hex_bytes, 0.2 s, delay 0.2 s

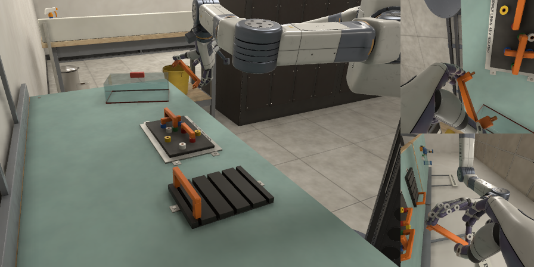R -4 267 1127, -58 37 -72, 51 -53 -68, 44, tips 15 17 124, 23 76 126, 6 76 125, -10 40 66, -22 39 60. L -43 290 1062, -63 59 50, -67 -74 4, 96, tips 15 14 122, 21 -111 121, 4 -111 123, -12 -106 122, -28 -104 103. Base. Camera 470, 0 44 90, 100 1 0

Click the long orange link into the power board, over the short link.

8008008008008008008AB8008008008008008008008008008008008008008008008008008008008008000427F280E800800800800800800800800800800800800800800800800
